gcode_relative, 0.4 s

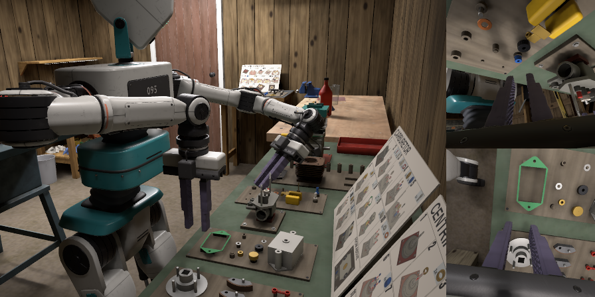R 385 -216 95, -1 0 -100, 100 3 -1, 30. L 425 141 58, -49 -52 -70, 73 -69 0, 21. Base. Camera 732 -863 480, -38 88 -28, 92 39 -3

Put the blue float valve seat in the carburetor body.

T2 G91 G1 X0.8 Y-0.5 Z-9.4
